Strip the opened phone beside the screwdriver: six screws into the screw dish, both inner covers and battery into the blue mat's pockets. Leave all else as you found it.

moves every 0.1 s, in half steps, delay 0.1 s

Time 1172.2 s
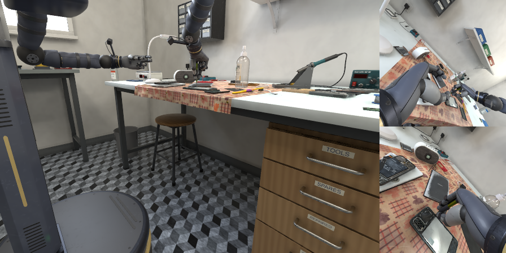C517 R507508494503599516531483594002t517538624i524557625m506552624r490542556l478542551e517418401 L442486519585500447447500415035t515478624i524428625m506428625r490460566l478461559e330483471

R501518498499460502500t498513495
R502518497499460502500t499514495i498490497m500496499
R502516497499460502500t499515494m500495498
R502518497497460501500
R501518498497460501500t499514495
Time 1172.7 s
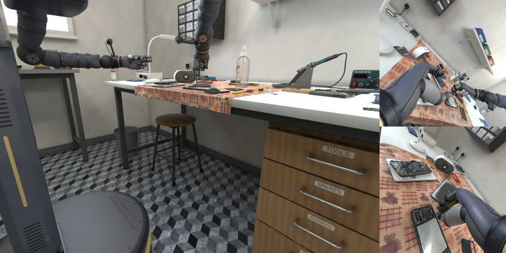C517 R507508494497599516495483598002t516538624i525556626m505553624r490542556l478542551e516413404 L442486519585500447447500415035t515478624i524428625m506428625r490460566l478461559e330483471

R501518498497462501500t499513496i497491497m500497499
R501516498497464501500t498511496i498492497e491520518 Le501500498
R501516498497468501500t498510497m501499500e495528508
R502518497499472502500t498508497i498494497
R502518497500476500500t498507498i498495498m501499500
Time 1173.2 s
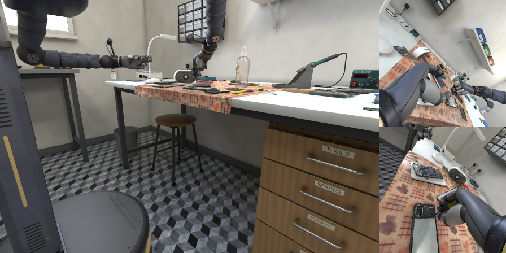C517 R508508494492599514462484591002t516538624i525556626m506553624r490542556l478542551e514413409 L442486519585500447447500415035t515478624i524428625m506428625r490460566l478461559e330483471

R501518498498480499500t498506498e495528504
R499518497497484501500e496528502
R500518496497490501500e497522501
R499518497r499500501e497514501
Rm500499499l500499501e498512503
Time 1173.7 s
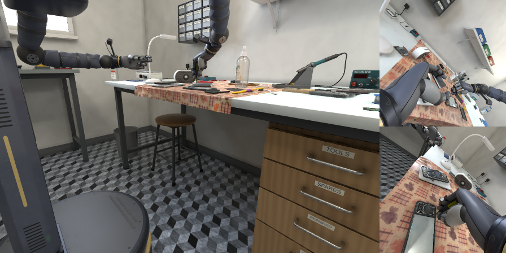C517 R508508494489599512448484584003t516537624i524556626m506554625r490542556l478542551e513418409 L442486519585500447447500415035t515478624i524428625m506428625r490460566l478461559e330483471

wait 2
Rt499508498
Rt499509497i498493498m500498500r500501499l501501499
Rt499505499i499496499m500499500
Rt500499500i500500499m500500499r500499500l500499500
Rt500498500i500502500m500502500r500499501l500499501
Rt500497500i500503500m500503500
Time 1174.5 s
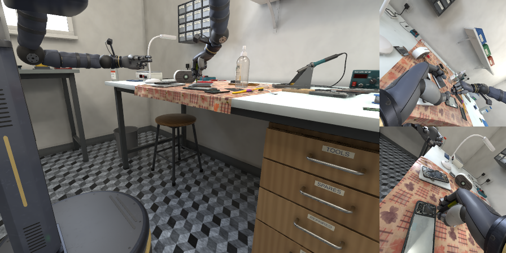C517 R508508494489599512448484584003t516537624i525557626m506554624r490543557l478542551e513418409 L442486519585500447447500415035t515478624i524428625m506428625r490460566l478461559e330483470

Rt500496500i500504500m500505501
Rt500492500i500508500m500510501r500500502l500500502
Rt499494500i499507500m500511501l501498503
Ri499504500m500507500r500497504l501497503
Rr500497504l501498503
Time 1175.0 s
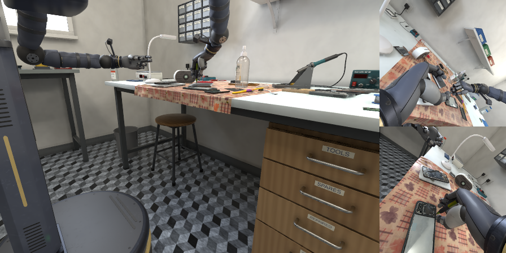C517 R508508494489599512447484584020t516529624i524565626m506564625r490542559l478540554e513418410 L441486519585500447447500415035t515478624i524428625m506428625r490460566l478461559e330483470

hold
R500516496498510499500m500499500r500500502l501500502
R498512496498528499500r500500502e513494475
R498512496499550502500l500500502e516484472
R497512498499568502500r500500502e511476479
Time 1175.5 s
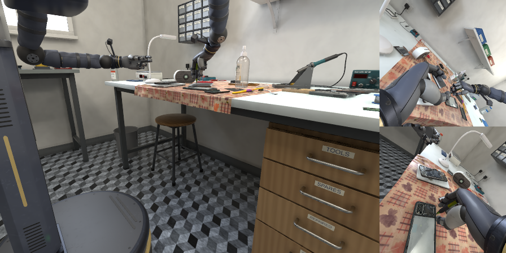C517 R508508494491599513456484588023t515528624i524566626m506566625r490539564l479538557e514416407 L442486520585500447447500415035t515478624i524428625m506428625r490460566l478461559e330483471

R495512497500578500500r500501501l500501501e506480490
R494510498500582500500r500501501e501492498
R494510498500584500500r500501501l500501501e500522500
R495512497497584501500e499552497
R496512495497582501500e490562512
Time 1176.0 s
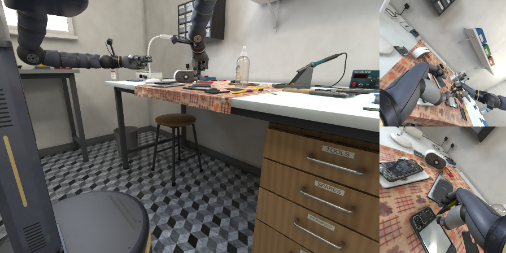C517 R507508495501598517526483595023t515528624i524566626m506565625r490540566l479539559e516413404 L442486520585500447447500415035t515478624i524428625m506428625r490460566l478461559e330483471

R497512498497582501500e477550533
R496512502498582499500
R496512502498584499500e458560551
R496512502497584501500
R497512501497584501500
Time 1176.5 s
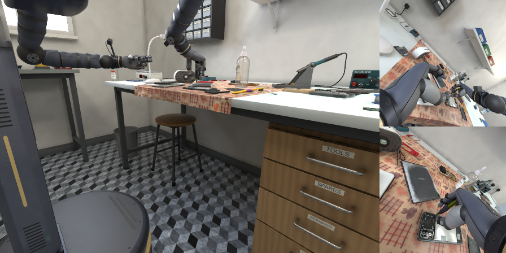C517 R506508495512599512585483549023t515528624i524566626m506565625r490540566l478539560e510427412 L442486520585500447447500415035t515478624i524428625m506428625r490460566l478461559e330483470

R497512501497574501500
R497512501499560502500
R498512499500540500500
hold
R501512498497504501500
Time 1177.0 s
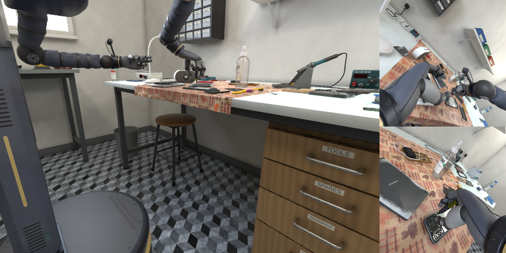C517 R506508496516599502598484492023t515528624i524566626m506565625r490540566l478539560e497436425 L442486520585500447447500415035t515478624i524428625m506428625r490460566l478461559e330483470

hold
hold
R499512497
hold
hold
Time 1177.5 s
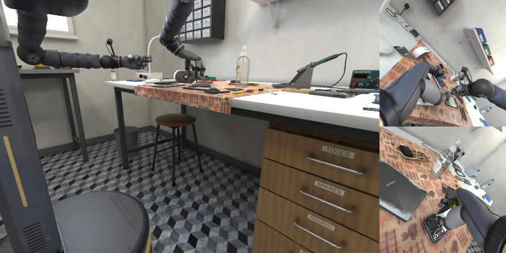C517 R506508495516599501598484490023t515528624i524566626m506565625r490540566l478539560e496436425 L442486520585500447447500415035t515478624i524428625m506428625r490460566l478461559e330483470

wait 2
Rt500505500i500494499m500496500
hold
Rt500505500i500494500m500496500
Rt500504500i500496500m500496500
Rt500504500i500496500m500496500
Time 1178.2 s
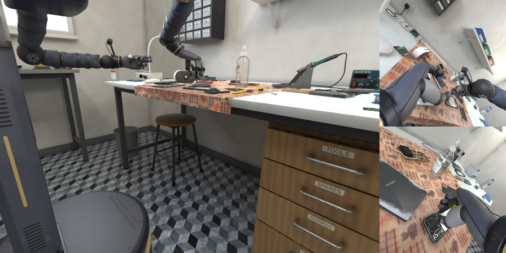C517 R506508495516599501598484490013t515533624i524560625m506562625r490540566l478539560e496436425 L442486520585500447447500415035t515478624i524428625m506428625r490460566l478461559e330483470

Rt500504500i500496500m500496500
Rt500501500i500499500m501500500l501500500
Rt501507497i499496498m500498498r500500498l501500498
Rt501513495i498493497m500495497r500500497
Rt502515494i498492497m499494497l501500497
R501508498i498492497m500494498r500500497
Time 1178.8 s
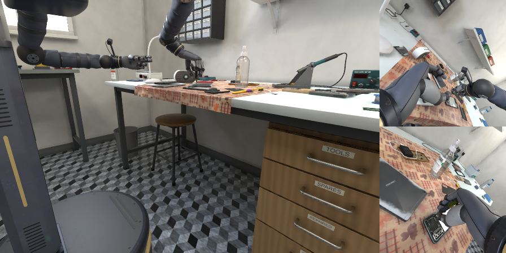C517 R506508495517599501598484490005t515537624i524557625m506557624r490540564l479539558e496436425 L442486520585500447447500415035t515478624i524428625m506428625r490460566l478461559e330483470

R501502498r500500497l501500497
R501498498i498491497
R501496498t501514495r500500497l500500498
R499496497t501512496i499492497m500497498l500500498
R498496496t501509497i499493498m500498499r500501497l500500498
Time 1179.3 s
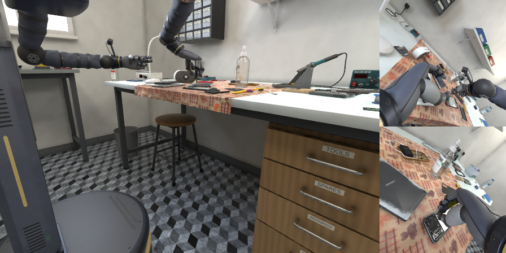C517 R506508495516599501598484490004t515538623i523557625m506556624r490540560l479539555e496436425 L442486520585500447447500415035t515478624i524428625m506428625r490460566l478461559e330483471

Rl500501498
Rr500501498
Rr500501498l500501499
R501500498
hold
Rr499502499l500501499
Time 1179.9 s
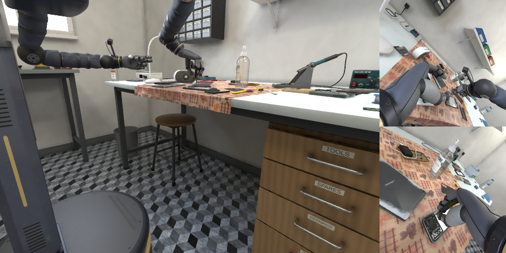C517 R506507495516599501598484490004t515538624i524557626m506557624r490541557l478541552e497436425 L442486520585500447447500415035t515478624i524428625m506428625r490460566l478461559e330483471

hold
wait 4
R500500500502486501500
R502500501502470501500
R503498499500464500500
R501498498500466500500
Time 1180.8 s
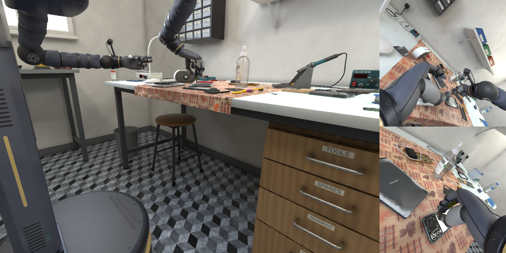C517 R506508495515599503599485501004t515538624i524557626m506557624r490543556l478542551e500435422 L442486520585500447447500415035t515478624i524428625m506428625r490460566l478461559e330483470

R501500498499472502500
R503502499499478502500
R500502500500488500500
hold
hold
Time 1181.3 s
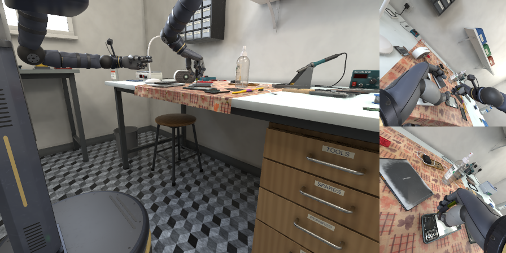C517 R506508495514599506596485524004t515538624i524557626m506557624r490543556l478542551e505433417 L442486520585500447447500415035t515478624i524428625m506428625r490460566l478461559e330483470

hold
R500500500
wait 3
R501500503
hold
hold
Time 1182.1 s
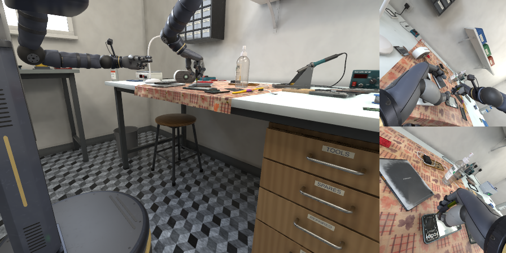C517 R506508495514599506596485524004t515538624i524557626m506557624r490543556l478542551e505433417 L442486520585500447447500415035t515478624i524428625m506428625r490460566l478461559e330483470

R500502500
R500504500
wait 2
Ri498493497
hold
Rt501510497i498492497
Rt502512496i498491496m499496498
Rt502514495i498490496m499495498
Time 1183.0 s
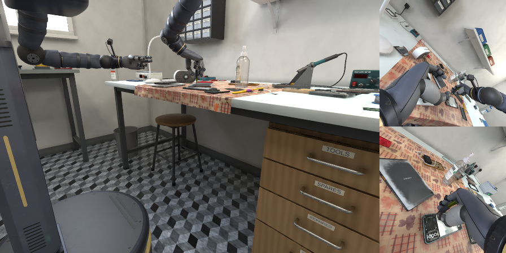C517 R506508495514599506596485524004t515538624i524557625m506557624r490543556l478542551e505433417 L442486520585500447447500415035t515478624i524428625m506428625r490460566l478461559e330483470

hold
Rt502511496i499492497m500497499
Rt502513496i498491497
hold
Rt502514495i498490496m500496498
R501502498
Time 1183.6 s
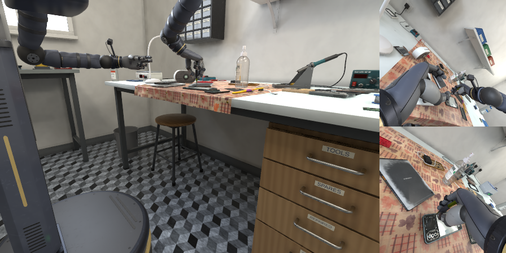C517 R506508495514599506596485524003t515538624i524557625m506556624r490543556l478542551e505433417 L442486520585500447447500415035t515478624i524428625m506428625r490460566l478461559e330483470

hold
hold
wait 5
R500500500
R500496500
hold
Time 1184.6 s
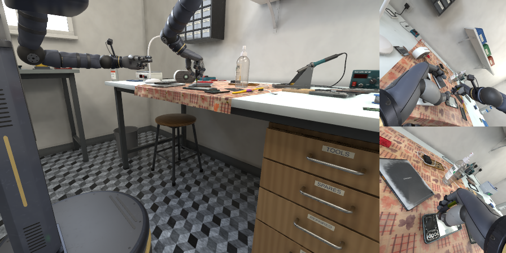C517 R506508495514599506596485524003t515538624i524556625m506556624r490543556l478542551e505433417 L442486520585500447447500415035t515478624i524428625m506428625r490460566l478461559e330483470

R500496500t502511496i498492497m500496499
Rt501509497i498493497m500497499
hold
Ri498493498
R501500498
R501504498
